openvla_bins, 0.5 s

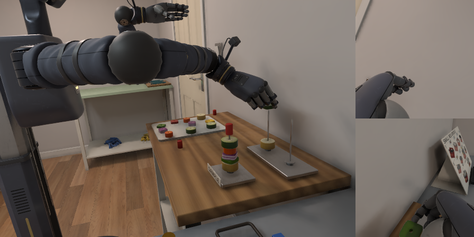R 262 -43 662, 66 61 44, 41 19 -89, 20, tips 17 21 124, 15 68 125, 7 44 66, -10 41 60, -22 41 54. L 5 -419 904, 88 33 -33, -47 60 -64, 96, tips 15 12 123, 21 -106 124, 4 -106 125, -13 -107 122, -28 -104 102. Camera 324, -9 -96 -28

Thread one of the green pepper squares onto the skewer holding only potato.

132 151 135 128 128 128 13 127 128 128 128 128 128 128 128 128 128 128 128 128 128 128 128 128 128 128 128 128 255 128 128 128 128 128 128 128 128 128 128 128 128 128 128 128
